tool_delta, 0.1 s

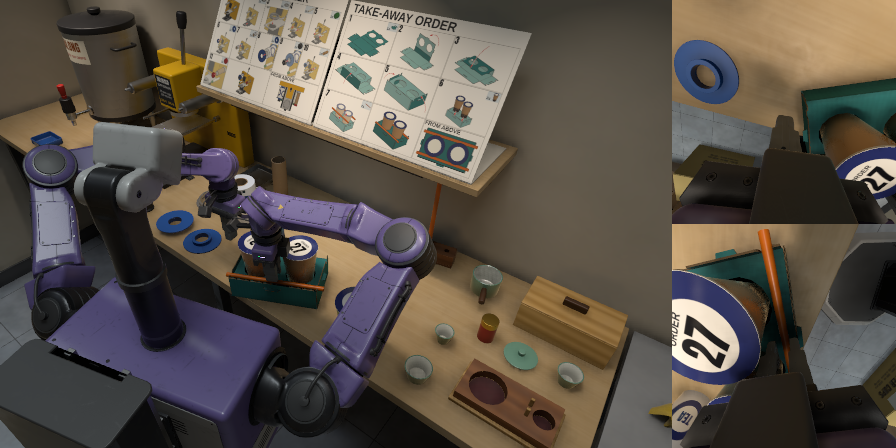R -146 777 789, 2 100 8, -19 9 -98, 16. L -271 764 922, 0 100 -1, 86 0 -50, 0. Base. Camera 867, 1 62 78, 100 -1 0

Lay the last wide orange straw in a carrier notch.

R500503455500500500500 L500500500 B500500500
